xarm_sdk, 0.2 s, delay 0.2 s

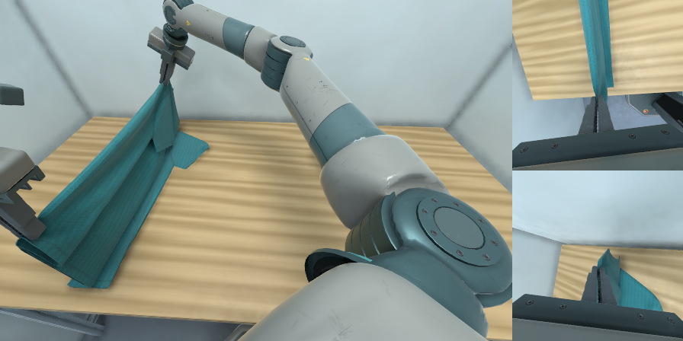R 913 -321 226, 55 19 -81, -59 -60 -54, 4. L 486 104 231, 13 15 -98, -69 -70 -20, 4. Base. Head -42 45. Camera 117 -55 536, 52 -47 -71, -67 -74 0
right.set_servo_cartesian([913.0, -320.7, 226.3, -146.4, -12.4, -52.7])
right.set_gripper_position(28)
left.set_servo_cartesian([485.7, 104.1, 231.3, -168.6, 0.4, -44.3])
left.set_gripper_position(28)
base.move(0.0, 0.0, 0.0)
head.move(-42.0, 45.1)

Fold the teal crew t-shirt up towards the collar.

right.set_servo_cartesian([885.9, -347.8, 197.2, -146.3, -12.4, -52.7])
right.set_gripper_position(37)
left.set_servo_cartesian([458.2, 77.0, 201.5, -163.9, 0.1, -44.3])
left.set_gripper_position(41)
base.move(0.1, 0.1, 0.0)
head.move(-41.8, 45.1)
